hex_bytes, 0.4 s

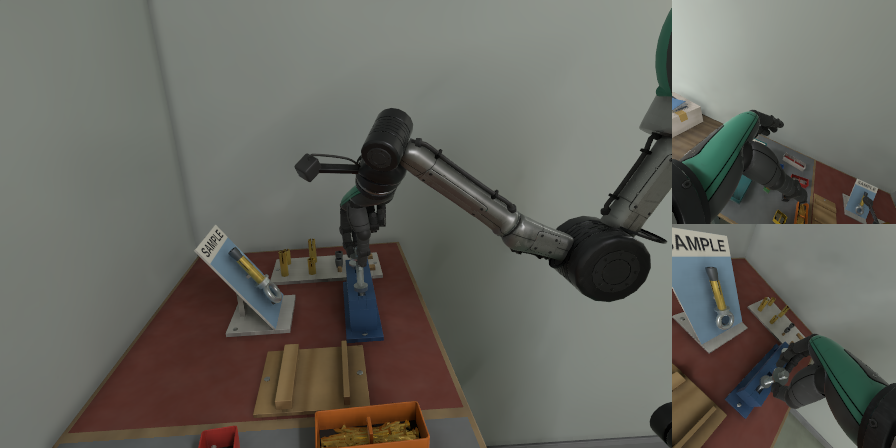R 19 267 615, 0 100 1, -25 -1 97, 23, tips 16 29 124, 24 67 125, 6 66 125, -10 43 56, -22 42 51. L 128 -171 146, -53 60 60, 78 8 62, 96, tips 15 12 123, 21 -106 124, 4 -106 125, -13 -107 122, -28 -104 102. Base. Camera 398, -2 33 94, 100 7 0

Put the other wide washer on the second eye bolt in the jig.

804806991800800800EB1800800800800800800800800800800800800800800800800800800800800800000800800800800800800800800800800800800800800800800800800
